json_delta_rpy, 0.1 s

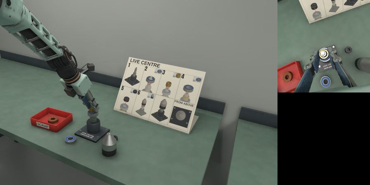R 604 178 136, 51 -5 -86, -8 -100 1, 28. Base. Camera -59 -362 582, 82 40 -41, 46 -89 5

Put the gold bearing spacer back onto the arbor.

{"arm": {"position": {"x": -0.4, "y": 0.1, "z": -0.3}, "grip": 0.12}}
